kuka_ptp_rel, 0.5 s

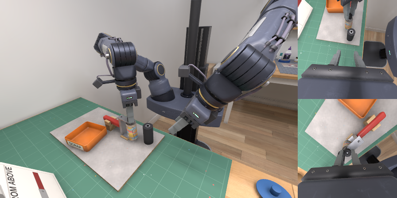R joints 11 51 60 82 -57 89 -81, 498 -64 111, 0 0 -100, -69 -73 0, 23. L joints 4 27 10 88 11 65 90, 497 114 140, -1 -57 -82, -100 0 0, 42. Torso joints 406. Base. Camera 814 218 396, -76 -47 -45, -51 86 -4

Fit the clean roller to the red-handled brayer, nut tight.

R: PTP_REL {A1 2.23, A2 3.98, A3 6.72, A4 -0.32, A5 -4.89, A6 4.22, A7 -42.55}
R: GRIP(33.3)
L: PTP_REL {A1 -0.02, A2 -0.04, A3 0.00, A4 -0.05, A5 0.00, A6 0.08, A7 0.04}
